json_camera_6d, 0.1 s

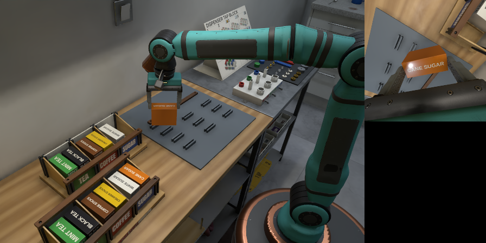R -64 -59 1064, -5 78 62, -100 1 -8, 91. Camera 780, 5 -79 -62
{"arm": {"position": [-0.064, -0.059, 1.064], "rotation": [0.069, 0.623, -0.779, -0.996, 0.006, -0.084], "gripper": 0.091}}

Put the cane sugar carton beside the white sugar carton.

{"arm": {"position": [-0.143, -0.064, 1.038], "rotation": [-0.300, 0.574, -0.762, -0.953, -0.220, 0.210], "gripper": 0.089}}
